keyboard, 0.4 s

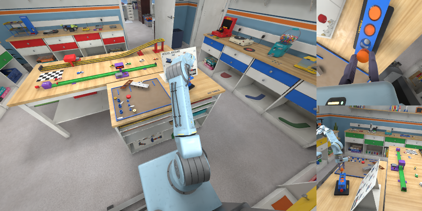R 240 535 815, 13 94 31, 94 -1 -35, 27. Base. Camera 699, 0 75 66, 100 0 0

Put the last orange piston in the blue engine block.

> d1 f4 w4 x27
